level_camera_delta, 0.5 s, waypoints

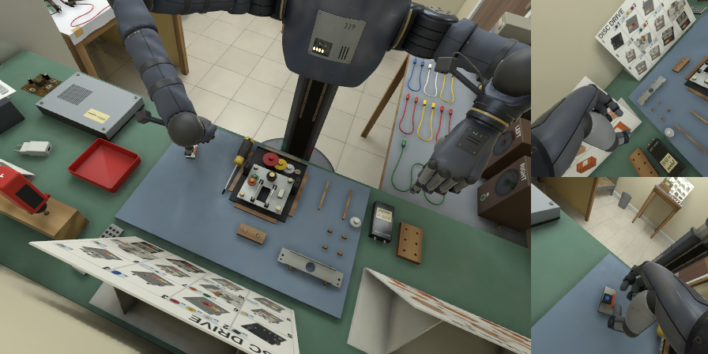R -139 656 513, -13 99 3, 20 0 98, 14, tips 17 27 107, 17 68 108, 6 43 74, -10 40 66, -22 39 60. L 343 433 286, 0 100 0, 61 0 79, 15, tips 15 -26 124, 15 -68 126, 7 -44 74, -10 -40 66, -21 -39 60. Camera 708, 9 84 54, 99 -10 0

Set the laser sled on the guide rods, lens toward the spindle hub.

R492523507500483500501t500499499i500500500m500500500r500500500l500500500 L500500500500500500501t500501500i500500500m500500500r500500500l500500500
